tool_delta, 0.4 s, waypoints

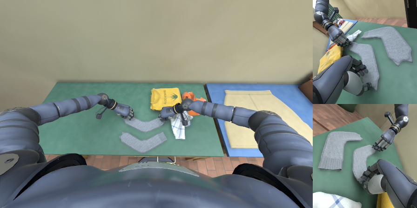R 57 687 295, -7 100 0, -100 -7 3, 0, tips 16 45 122, 20 58 126, 4 55 124, -13 52 122, -28 54 110. L -212 695 313, 5 100 -1, -98 5 21, 25, tips 15 -27 124, 21 -67 126, 4 -67 125, -12 -68 122, -27 -70 109. Base. Head 3 58. Camera 1529, 0 85 53, 100 0 0

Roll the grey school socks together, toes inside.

R500500500t501514494i500487495m500499499r500501500l500501500 L500490503498501511517t500509500i500491499m500491500r500491500l500491500 B500500500 E499500
